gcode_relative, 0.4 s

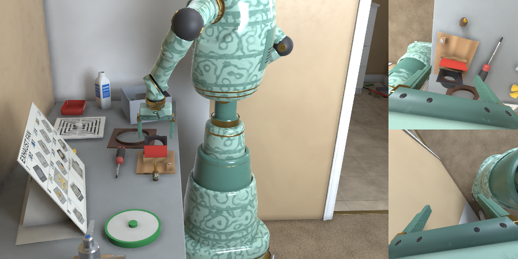R 12 -276 799, -29 -20 -94, -1 98 -21, 110. L 151 421 906, 6 -12 -99, 93 38 1, 100. Base. Camera -426 1743 1579, 28 -87 -41, -95 -32 2

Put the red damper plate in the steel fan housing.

T2 G91 G1 X0.7 Y1.9 Z-20.8 A-0.1 B0.5 C0.0 S100.1
